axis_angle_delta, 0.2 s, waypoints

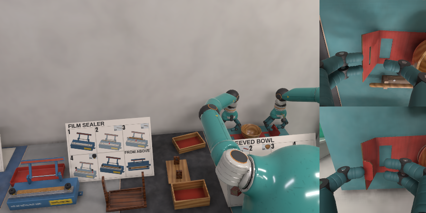R 622 -200 54, 0 0 -100, -3 100 0, 30, tips 0 -22 127, 12 25 131, -12 25 130. L 618 78 65, 0 0 -100, 2 -100 0, 32, tips 0 26 129, 12 -23 129, -12 -23 128. Base. Camera -650 520 1094, 84 -4 -55, -6 -100 -3

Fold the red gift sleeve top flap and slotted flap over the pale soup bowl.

right position: 0.0 0.6 0.6; rotation: 0.69 0.67 0.28 0.3; gripper: 2.8; thumb: 0.0 0.2 0.0; index: 0.0 0.0 0.0; middle: 0.0 0.0 0.1
left position: 0.0 -0.9 0.7; rotation: -0.82 0.47 -0.32 0.4; gripper: 2.9; thumb: 0.0 0.0 0.0; index: 0.0 0.1 0.0; middle: 0.0 0.3 0.1
base: 0.0 0.0 0.0
